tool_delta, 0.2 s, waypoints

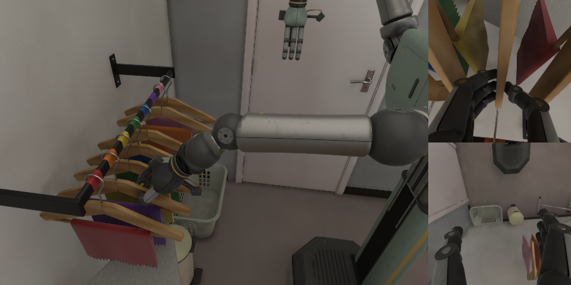R 288 339 1036, 0 100 0, -16 0 -99, 126, tips 0 -75 145, 23 74 147, 0 74 147, -23 74 147. L -182 528 485, -68 71 16, -18 4 -98, 6, tips 0 14 144, 23 -9 146, 0 -10 147, -23 -10 146. Base. Camera 1729, 0 60 80, 100 0 0

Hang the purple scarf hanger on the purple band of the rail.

R500500500 L497499495500500500494t500474486i500514494m500514494r500513495 B500500500
